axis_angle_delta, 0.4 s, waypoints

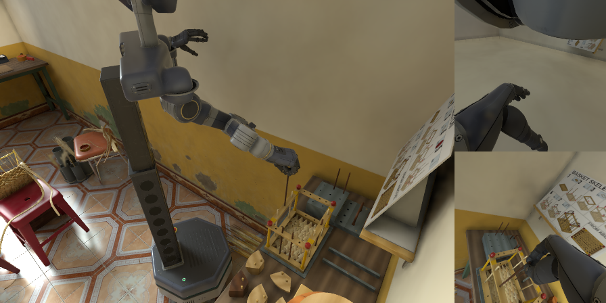R 388 -402 344, 22 -2 -97, 94 -28 22, 0, tips 16 42 122, 16 60 126, 5 51 122, -10 41 66, -21 39 59. L 280 318 601, 89 -2 -45, -35 58 -73, 96, tips 15 12 123, 21 -106 124, 4 -106 125, -13 -107 122, -28 -104 102. Base. Camera -6 -992 980, 23 76 -62, 95 -32 -5

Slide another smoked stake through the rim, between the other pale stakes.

right position: 0.0 -0.1 -9.9; rotation: 0.64 0.77 0.00 0.5; gripper: 0.1; thumb: 0.0 0.3 -0.1; index: 0.0 -0.2 0.0; middle: 0.0 -0.1 0.0; ring: 0.0 0.0 0.0; little: 0.0 0.0 0.0
left position: 0.0 0.0 0.0
base: 0.0 0.0 0.0
